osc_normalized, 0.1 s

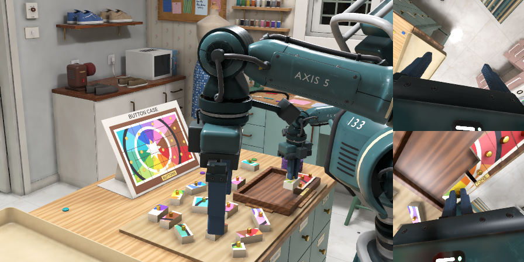R 196 -466 967, 0 0 -100, -82 -57 0, 10. L 371 452 1290, 0 0 -100, 0 100 0, 110. Base. Camera 328 1016 1569, 13 -95 -30, -99 -15 2

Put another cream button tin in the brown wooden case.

[-0.019, 0.000, -0.024, 0.000, 0.000, 0.000, 0.99, 0.000, 0.000, 0.000, 0.000, 0.000, 0.000, -1.00, 0.000, 0.000, 0.000]
